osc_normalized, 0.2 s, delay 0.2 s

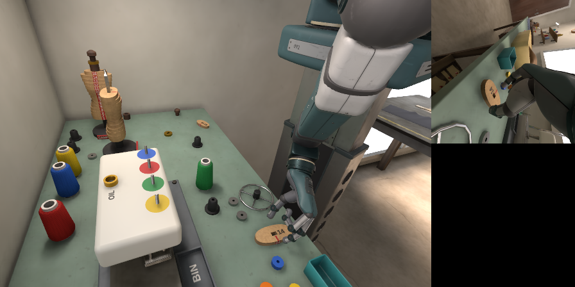R 291 147 35, 54 -17 -83, 30 95 0, 35, tips 15 12 125, 15 81 126, 6 43 75. Base. Camera 638 308 478, -52 -66 -54, -81 58 7

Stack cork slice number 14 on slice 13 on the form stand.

[0.001, 0.001, -0.040, 0.000, 0.000, 0.000, 0.45, 0.000, 0.008, 0.000, 0.000, -0.012, 0.000, 0.000, 0.000, 0.000, 0.000, 0.000, 0.000]
